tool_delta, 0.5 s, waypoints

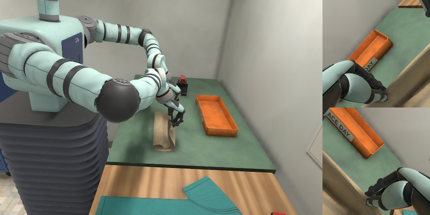R 75 439 667, -9 100 0, 100 9 -1, 0, tips 14 36 105, 23 42 105, 4 43 105. L 77 439 830, -9 100 -1, -100 -9 1, 0, tips 13 -32 106, 19 -42 105, 7 -41 106. Base. Camera 1357, 3 49 87, 100 -6 0

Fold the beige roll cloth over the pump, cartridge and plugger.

R499405519523500500500t501522490i493489495m500493496 L500595519477500500500t501473489i497517491m498508495 B500500500
